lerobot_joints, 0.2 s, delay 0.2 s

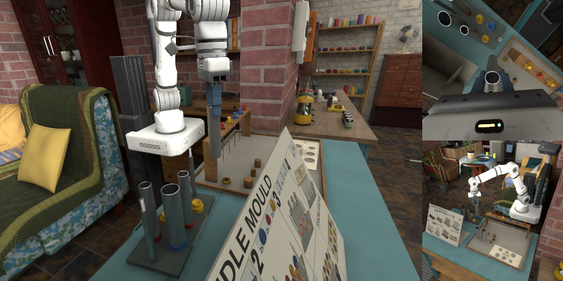R joints 43 23 84 0 74 98, 468 -375 285, 0 1 -100, -63 78 0, 31. Torso joints 502. Base. Camera 667 -841 416, -38 84 -39, 92 40 -5
{"j1.pos": 42.8, "j2.pos": 22.6, "j3.pos": 83.8, "j4.pos": 0.5, "j5.pos": 73.6, "j6.pos": 98.1, "grip.pos": 28, "t1.pos": 501.6, "forward.pos": 0.0, "left.pos": 0.0, "turn_left.pos": 0.0}

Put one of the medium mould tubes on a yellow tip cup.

{"j1.pos": 52.6, "j2.pos": 25.9, "j3.pos": 75.5, "j4.pos": 0.2, "j5.pos": 78.7, "j6.pos": 88.4, "grip.pos": 1, "t1.pos": 501.6, "forward.pos": 0.2, "left.pos": 0.0, "turn_left.pos": 0.0}
